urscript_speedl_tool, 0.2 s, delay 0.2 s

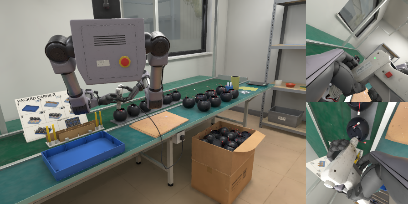R -257 358 1412, -94 -20 -27, -20 98 -5, 64, tips 15 7 124, 24 86 125, 5 86 125, -14 80 122, -35 81 109. L -271 410 1473, 99 11 -6, -7 8 -99, 39, tips 15 -18 125, 23 -71 125, 5 -71 126, -13 -67 121, -32 -66 108. Base. Camera 605, -1 29 96, 100 4 0

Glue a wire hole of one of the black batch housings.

speedl(in_tool([-0.001, -0.005, 0.001, 0.00, 0.00, 0.00]), a=5) # right
rq_move(130) # right
set_thumb([-0.005, -0.044, 0.006]) # right
set_index([0.002, 0.017, 0.000]) # right
set_middle([0.000, 0.012, 0.006]) # right
set_ring([0.000, 0.000, 0.000]) # right
set_little([0.000, 0.000, 0.000]) # right
speedl(in_tool([0.000, 0.000, 0.000, 0.00, 0.00, 0.00]), a=5) # left
rq_move(192) # left
set_thumb([0.000, 0.000, 0.000]) # left
set_index([0.000, 0.000, 0.000]) # left
set_middle([0.000, 0.000, 0.000]) # left
set_ring([0.000, 0.000, 0.000]) # left
set_little([0.000, 0.000, 0.000]) # left
set_base([0.000, 0.000, 0.00])
